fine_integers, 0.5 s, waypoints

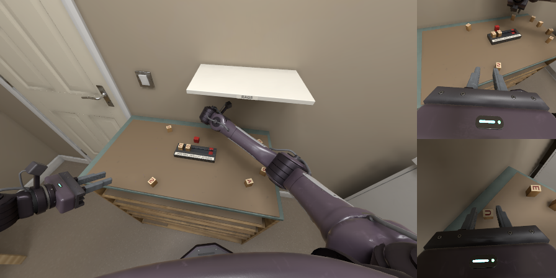R 695 -184 958, 36 -64 -68, -87 -49 0, 43. L 384 322 1047, 63 -52 -58, -64 -77 0, 29. Base. Camera 135 -4 1480, 67 -6 -74, -9 -100 0
69541,-18365,95841,22103,-12852,9623,4306,38358,32216,104688,23876,-8697,12401,2893,0,0,0

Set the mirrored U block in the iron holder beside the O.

69442,-18818,92168,21987,-13035,9526,4306,38342,31930,104692,23876,-8708,12405,2893,-4,9,-1
